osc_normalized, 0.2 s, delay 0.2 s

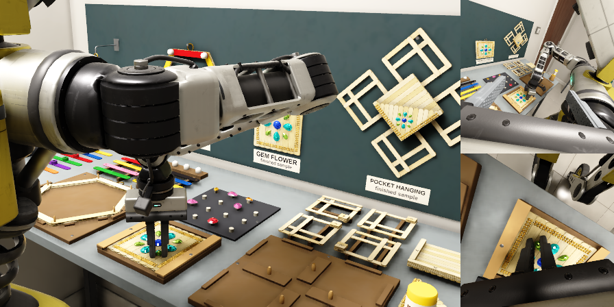R 278 -95 829, 0 0 -100, -49 87 0, 12. L 208 249 1233, 30 -93 -22, -94 -33 12, 110. Base. Camera -388 -503 1288, 88 35 -32, 37 -93 2

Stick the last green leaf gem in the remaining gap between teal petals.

[-0.001, -0.001, 0.018, -0.006, 0.002, 0.000, 0.52, 0.000, 0.000, 0.000, 0.000, 0.000, 0.000, -1.00, 0.000, 0.000, 0.000]
